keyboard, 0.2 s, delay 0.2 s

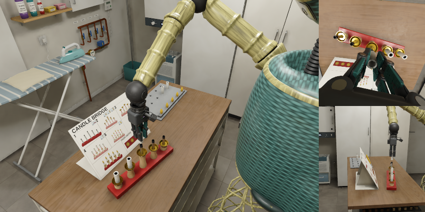R -94 692 712, 0 100 0, -69 0 -72, 18. Base. Camera 947, -1 60 80, 100 1 0

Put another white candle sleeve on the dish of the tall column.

> a1 f10 x18
